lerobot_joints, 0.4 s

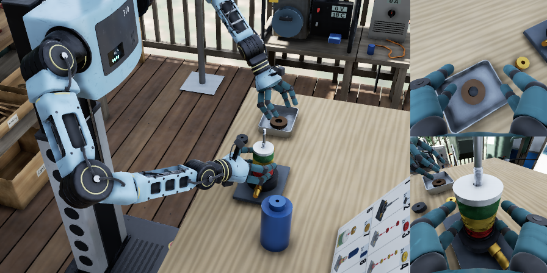R joints 36 38 -77 92 29 -1 107, 496 13 88, 52 78 -36, 83 -55 0, 69, tips 18 -43 131, 19 43 131, -19 36 131, -19 -35 131. L joints 60 76 -98 107 51 -20 115, 492 300 82, 56 -29 -77, -47 -88 -1, 76, tips 18 46 131, 19 -46 131, -19 -46 131, -19 46 131. Torso joints 764. Base. Camera 739 -1009 1017, -29 73 -62, 94 34 -4
{"right_j1.pos": 35.6, "right_j2.pos": 37.9, "right_j3.pos": -77.0, "right_j4.pos": 91.9, "right_j5.pos": 29.4, "right_j6.pos": -1.4, "right_j7.pos": 106.9, "right_grip.pos": 62, "right_thumb_x.pos": 18.4, "right_thumb_y.pos": -42.8, "right_thumb_z.pos": 131.0, "right_index_x.pos": 18.6, "right_index_y.pos": 42.7, "right_index_z.pos": 131.2, "right_middle_x.pos": -18.6, "right_middle_y.pos": 36.3, "right_middle_z.pos": 130.9, "right_ring_x.pos": -18.6, "right_ring_y.pos": -35.4, "right_ring_z.pos": 130.9, "left_j1.pos": 60.1, "left_j2.pos": 75.9, "left_j3.pos": -97.5, "left_j4.pos": 106.9, "left_j5.pos": 50.8, "left_j6.pos": -19.9, "left_j7.pos": 115.0, "left_grip.pos": 68, "left_thumb_x.pos": 18.5, "left_thumb_y.pos": 46.0, "left_thumb_z.pos": 131.0, "left_index_x.pos": 18.6, "left_index_y.pos": -45.9, "left_index_z.pos": 131.2, "left_middle_x.pos": -18.6, "left_middle_y.pos": -45.7, "left_middle_z.pos": 130.9, "left_ring_x.pos": -18.6, "left_ring_y.pos": 45.8, "left_ring_z.pos": 131.2, "t1.pos": 764.1, "forward.pos": 0.0, "left.pos": 0.0, "turn_left.pos": 0.0}

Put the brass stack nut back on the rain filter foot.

{"right_j1.pos": 37.9, "right_j2.pos": 53.7, "right_j3.pos": -79.2, "right_j4.pos": 106.9, "right_j5.pos": 33.1, "right_j6.pos": -6.6, "right_j7.pos": 108.1, "right_grip.pos": 66, "right_thumb_x.pos": 18.4, "right_thumb_y.pos": -45.3, "right_thumb_z.pos": 130.9, "right_index_x.pos": 18.6, "right_index_y.pos": 44.6, "right_index_z.pos": 131.2, "right_middle_x.pos": -18.6, "right_middle_y.pos": 44.7, "right_middle_z.pos": 130.8, "right_ring_x.pos": -18.6, "right_ring_y.pos": -45.8, "right_ring_z.pos": 130.9, "left_j1.pos": 73.7, "left_j2.pos": 49.4, "left_j3.pos": -100.0, "left_j4.pos": 97.3, "left_j5.pos": 73.3, "left_j6.pos": -61.2, "left_j7.pos": 102.7, "left_grip.pos": 68, "left_thumb_x.pos": 18.5, "left_thumb_y.pos": 45.7, "left_thumb_z.pos": 131.0, "left_index_x.pos": 18.6, "left_index_y.pos": -46.5, "left_index_z.pos": 131.2, "left_middle_x.pos": -18.6, "left_middle_y.pos": -46.1, "left_middle_z.pos": 130.9, "left_ring_x.pos": -18.6, "left_ring_y.pos": 46.2, "left_ring_z.pos": 131.2, "t1.pos": 764.3, "forward.pos": -0.1, "left.pos": -0.1, "turn_left.pos": 0.0}
